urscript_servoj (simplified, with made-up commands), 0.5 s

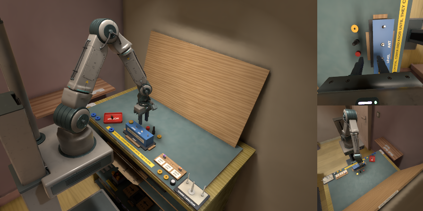R joints -20 31 -23 127 28 26 60, 454 2 934, 1 1 -100, -100 -7 -1, 38. Torso joints 596. Base. Camera -179 -739 1700, 59 58 -56, 73 -68 7
servoj([-0.3516, 0.5381, -0.4077, 2.2210, 0.4895, 0.4604, 1.0511])
rq_move(168)
set_torso([0.596])
set_base([0.000, 0.000, 0.0000])

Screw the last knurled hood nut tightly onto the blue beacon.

servoj([0.0642, 0.6318, -0.1016, 2.0531, 0.1501, 0.4602, 0.0648])
set_base([0.000, 0.000, 0.0001])
